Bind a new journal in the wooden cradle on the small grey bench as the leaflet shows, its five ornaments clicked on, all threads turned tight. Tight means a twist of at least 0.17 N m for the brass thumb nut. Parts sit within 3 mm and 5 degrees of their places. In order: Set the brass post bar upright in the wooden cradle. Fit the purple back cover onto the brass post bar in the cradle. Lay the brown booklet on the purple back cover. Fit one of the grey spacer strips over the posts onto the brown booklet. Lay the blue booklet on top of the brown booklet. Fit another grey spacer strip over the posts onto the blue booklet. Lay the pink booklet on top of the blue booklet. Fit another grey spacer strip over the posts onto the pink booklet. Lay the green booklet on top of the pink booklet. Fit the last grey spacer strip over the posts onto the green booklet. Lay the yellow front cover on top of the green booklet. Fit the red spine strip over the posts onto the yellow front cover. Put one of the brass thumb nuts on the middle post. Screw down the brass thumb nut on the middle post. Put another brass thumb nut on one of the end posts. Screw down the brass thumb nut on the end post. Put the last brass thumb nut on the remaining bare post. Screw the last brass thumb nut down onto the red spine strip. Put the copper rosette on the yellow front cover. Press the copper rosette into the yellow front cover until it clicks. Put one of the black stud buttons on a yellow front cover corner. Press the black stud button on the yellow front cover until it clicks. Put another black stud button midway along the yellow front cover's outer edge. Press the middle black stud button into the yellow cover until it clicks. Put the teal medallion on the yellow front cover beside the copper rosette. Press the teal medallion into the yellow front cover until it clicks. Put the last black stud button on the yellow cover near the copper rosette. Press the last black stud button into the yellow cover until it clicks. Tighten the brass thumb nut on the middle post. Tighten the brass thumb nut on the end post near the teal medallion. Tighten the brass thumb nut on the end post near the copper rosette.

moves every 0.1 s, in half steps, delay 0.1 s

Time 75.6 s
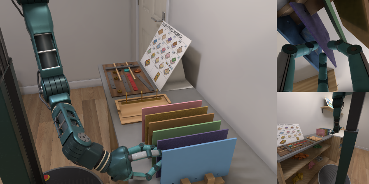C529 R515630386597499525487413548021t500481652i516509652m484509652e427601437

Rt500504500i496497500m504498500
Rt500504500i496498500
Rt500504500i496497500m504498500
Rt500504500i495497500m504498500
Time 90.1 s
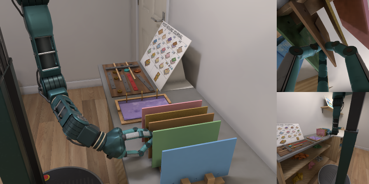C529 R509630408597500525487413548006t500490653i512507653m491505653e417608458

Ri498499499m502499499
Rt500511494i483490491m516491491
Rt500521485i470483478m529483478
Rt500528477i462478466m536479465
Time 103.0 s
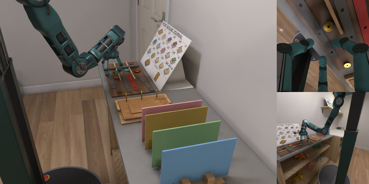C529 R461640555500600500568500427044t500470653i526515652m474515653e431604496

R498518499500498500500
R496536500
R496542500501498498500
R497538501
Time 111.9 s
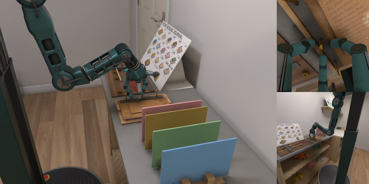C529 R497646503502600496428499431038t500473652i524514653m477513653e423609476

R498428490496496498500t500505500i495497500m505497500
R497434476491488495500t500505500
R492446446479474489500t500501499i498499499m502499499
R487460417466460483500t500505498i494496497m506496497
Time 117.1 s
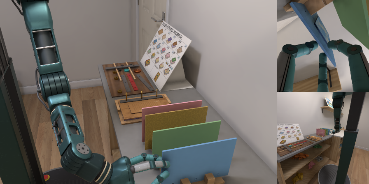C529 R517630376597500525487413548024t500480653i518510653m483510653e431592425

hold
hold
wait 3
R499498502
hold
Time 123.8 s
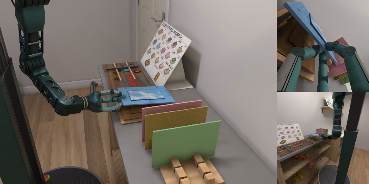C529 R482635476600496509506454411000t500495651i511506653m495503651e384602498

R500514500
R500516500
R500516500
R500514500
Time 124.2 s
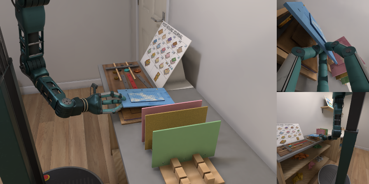C529 R482638476600496509506454411000t500495651i511506653m495503651e384602497

hold
R500502500
R500500500
hold
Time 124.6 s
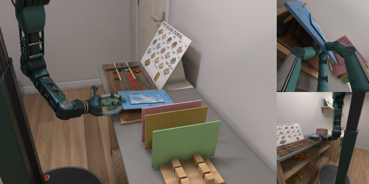C529 R482640476600496509506454411000t500495651i511506653m495503651e385603497

R500500500499500502500
R500504500497498514500
R498510499493496526500
R498512499493494532500
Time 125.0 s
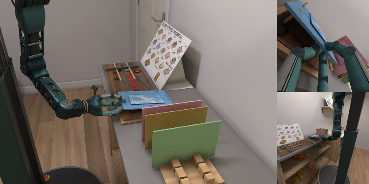C529 R482641476599502510510453412000t500495651i511506653m495503651e384602497

R498512499491494531500
R501506498494498520500
R500502500498500508500
hold
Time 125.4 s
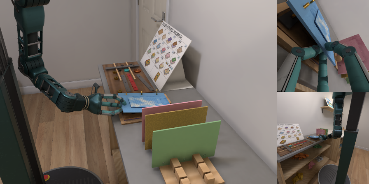C529 R482643476597520512520451415000t500495651i511506653m495503651e383602496

hold
R500502500t500521486i469482476m526485478
Rt500507496i488493494m510494494
Rt500499500i500500501m499500500
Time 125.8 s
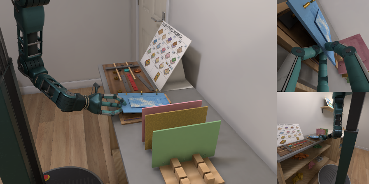C529 R481643476597520512521452415000t500494651i511506653m494503651e383602496

Rt500499500i501500500
Rt500499499i501500499m499501499
Rt500499499i501500498m499501499
Rt500494500i503502499m495503500
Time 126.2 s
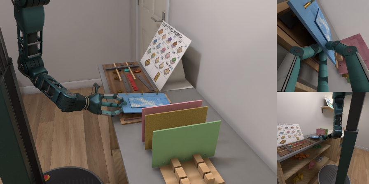C529 R481643476597520512521452415005t500492651i513508654m492505652e383602496

Rt500490501i505503499m492505501
Rt500491501i504502499m491505501
Rt500495501i501500500m494503501
R501500498499498502500i499499500
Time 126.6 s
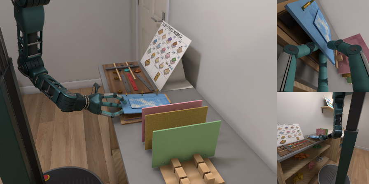C529 R481643476597520512521452415021t500482652i517510652m484509652e383602496

R502500492497490510500m501500500
R501502485496482516500t500504498i495497497m506496497
R500504478496480521500t500507497i493496496m509495496
R499506479496482521500t500504499i497498498m505497498
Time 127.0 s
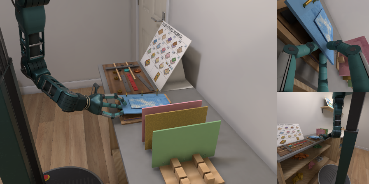C529 R481644474594528520531452418016t500483651i514508651m486508651e386604494

R495506484497486514500i499499500
R488506489498492508500t500495502i504503503m494503503
R482506491i505503503m493504503
R480504492i503502502m493504503
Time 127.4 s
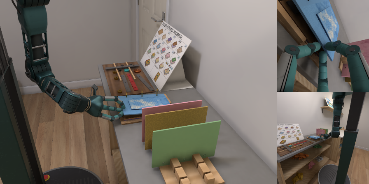C529 R480646471589537527543454422015t500484652i514508651m487508651e392606491

R475504492
R474502493m499501501
R482500495m502499499
Ri499500500
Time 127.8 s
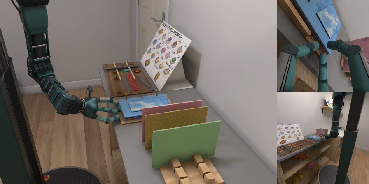C529 R475646470589537527542454422022t500482652i516510653m482511654e394606494

hold
hold
R488490494501510507500t500494500i505503500m495503500
R480480487503522515500t500492500i507504500m494504500
R485474486511538531500
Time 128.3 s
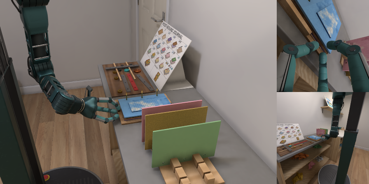C529 R473645469589538525542455421022t500480652i517510653m483510652e394605495

R499470488519546541500
R521462504528542546500
R536454521534532544500
R540454550534518544500
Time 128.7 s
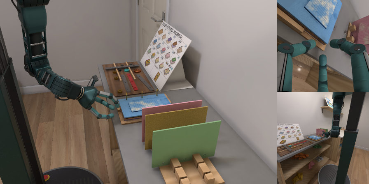C529 R473640467580559507526474407036t500474652i523513653m478513653e388604496

R532458582526504545500
R519468608517494542500
R503482621507488539500
R494496625500484536500
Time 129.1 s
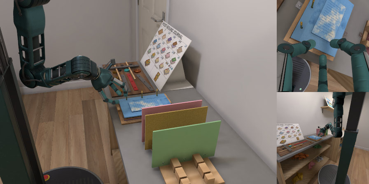C529 R479631482559580514525499403036t500474652i523513653m477513653e391608479

R492502626493482535500
R494510625489482535500
R497516624485482533500
R503522625484480532500
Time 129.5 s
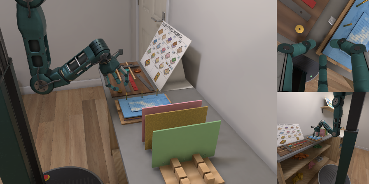C529 R477632511532594515537502407036t500474652i523513653m477513653e411610473

R510526624483480534500
R518530624481480533500
R524532620481480533500
R521524590485486526500
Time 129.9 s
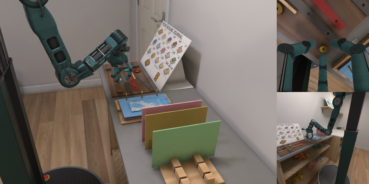C529 R478637534511599506547500412036t500474652i523513653m477513653e428607484

R512512542
hold
hold
hold
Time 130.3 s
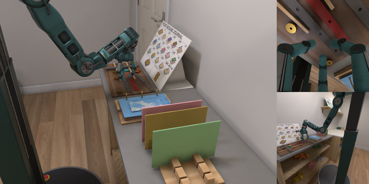C529 R480640546500600499553499415036t500474652i523513653m477513653e439602494

hold
R502502501500498500500
R503504499
R503502499
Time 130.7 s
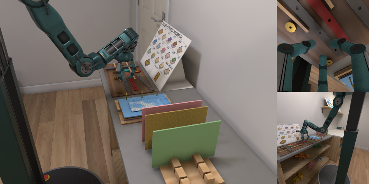C529 R480640545500600500553500415036t500474652i523513653m477513653e439602494

hold
hold
hold
R500518500500488500500
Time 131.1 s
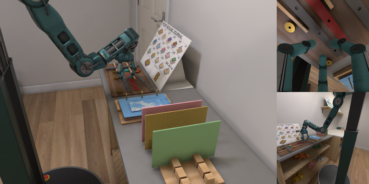C529 R481640545500600500553500416036t500474652i523513653m477513653e439602494

R497536501500474500500
R498542499500474500500
R500536500500484500500
R500528500500492500500
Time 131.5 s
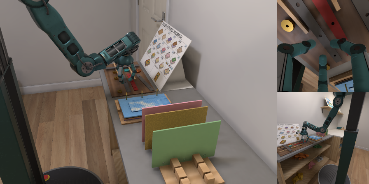C529 R480646545500600500564500423036t500474652i523513653m477513653e439601494

R500520500
R500510500
R500504500
hold
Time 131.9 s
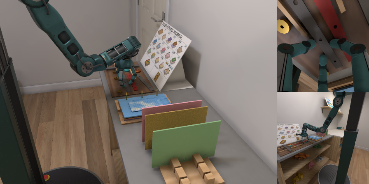C529 R481650545500600500567500426036t500474652i523513653m477513652e439601494

hold
Rt500505500i495497500m505497500
Rt500510500i491495500m509495500
Rt500502499i495497498m504498498
Rt500505498i490494496m508496497
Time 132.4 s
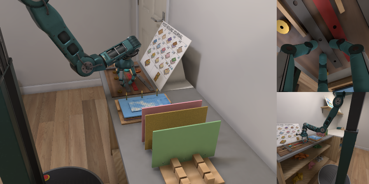C529 R481650546501600500567499425026t500480652i520512653m482510653e439601494

Rt500505498i491495496m507496497
hold
hold
hold
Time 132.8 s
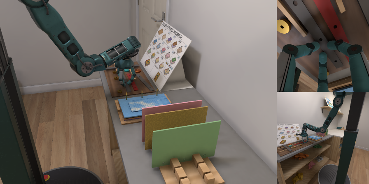C529 R481650545501600500567500426020t500483651i517510652m485509652e439601494

hold
R500502500
R500500500
R500498500
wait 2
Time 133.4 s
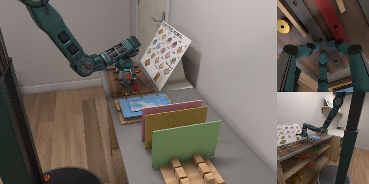C529 R480650545500600500567500426019t500484651i517510652m485509652e439601494

hold
R500498500
R500494500
R500482500500502500500
R502472496500504500500
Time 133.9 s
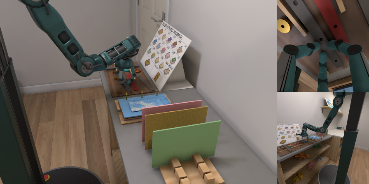C529 R480649545500600500567500426018t500484651i517510652m486508651e439601494

R508460488501518498500
R514454478501536498500
R522456457501560498500
R529462439501580498500
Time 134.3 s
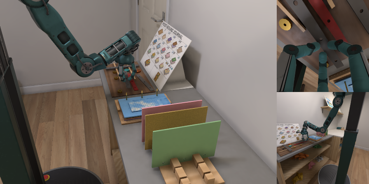C529 R482642543501600500557500418018t500484651i517510652m486508651e439602493

R534466425499592497500
R535468419498596499500
R535472414497596501500
R535476414499596502500
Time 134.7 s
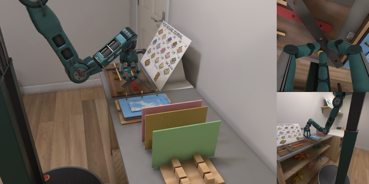C529 R489634529502600499498499400018t500484651i517510652m486508651e434605485

R535486410500598500500
R531494413500592500500
R518500442498558499500
R506500479498522499500
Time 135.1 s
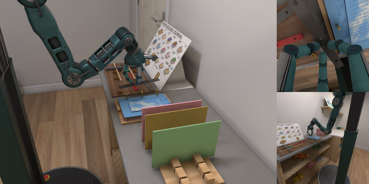C529 R496631510500600499435499424018t500484651i517510652m486508651e431607479

hold
hold
hold
hold
